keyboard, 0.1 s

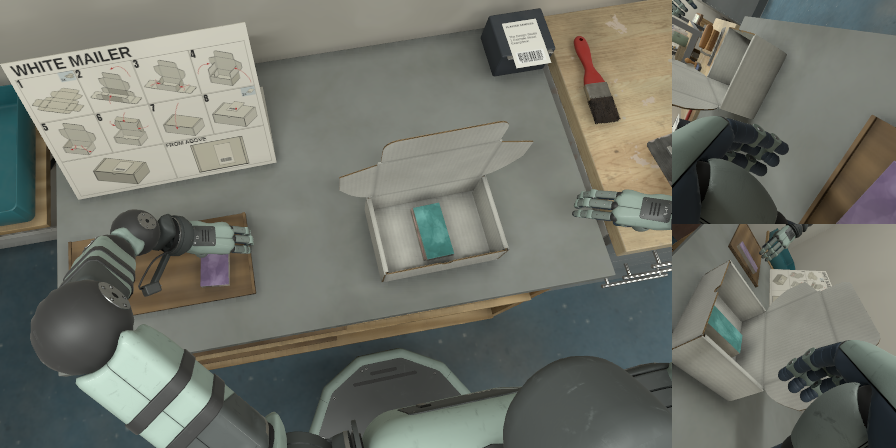R 442 826 280, -22 93 29, -95 -28 17, 67, tips 12 -1 105, 18 79 105, 3 79 106, -10 80 102. L -211 914 247, -1 99 14, -100 0 -9, 72, tips 13 3 104, 18 -82 105, 4 -81 105, -10 -82 103. Base. Camera 1006, -1 95 31, 100 1 0

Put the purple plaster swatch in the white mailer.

R> a1 L> a5 f1 s2
